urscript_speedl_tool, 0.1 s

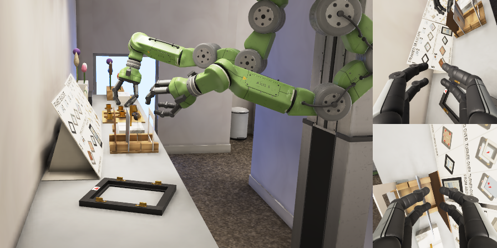R -251 306 1666, -24 95 -20, -97 -24 1, 18, tips 18 -17 146, 18 17 147, -18 17 147, -18 -17 147. L -89 230 1270, -75 43 50, 60 76 26, 26, tips 18 21 147, 18 -21 147, -18 -21 147, -18 21 147. Base. Camera 510, 1 23 97, 100 -4 0

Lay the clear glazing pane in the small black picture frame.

speedl(in_tool([-0.117, -0.129, -0.021, 0.67, -0.51, -0.46]), a=5) # right
rq_move(217) # right
set_thumb([0.000, 0.000, 0.000]) # right
set_index([0.000, 0.000, 0.000]) # right
set_middle([0.000, 0.000, 0.000]) # right
set_ring([0.000, 0.000, 0.000]) # right
speedl(in_tool([0.000, 0.000, 0.000, 0.00, 0.00, 0.00]), a=5) # left
rq_move(202) # left
set_thumb([0.000, 0.000, 0.000]) # left
set_index([0.000, 0.000, 0.000]) # left
set_middle([0.000, 0.000, 0.000]) # left
set_ring([0.000, 0.000, 0.000]) # left
set_base([0.000, 0.000, 0.00])
